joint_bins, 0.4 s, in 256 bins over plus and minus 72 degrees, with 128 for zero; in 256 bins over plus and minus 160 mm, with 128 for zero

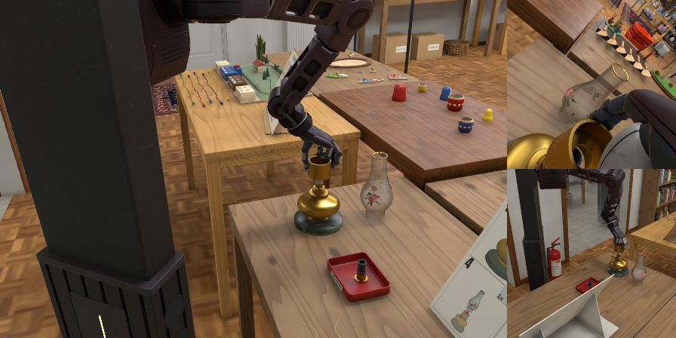R joints 83 32 -146 107 -141 72 -16, 406 -242 177, 0 0 -100, 52 -85 0, 51, tips 12 7 104, 20 71 105, 5 72 105, -8 35 47, -18 35 43. Torso joints 858. Base. Camera -606 -554 684, 80 40 -44, 42 -90 -5

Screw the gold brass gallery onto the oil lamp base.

127 127 129 126 128 127 128 115 128 128 128 128 128 128 128 128 128 128 128 128 128 128 128 128 128 128 128
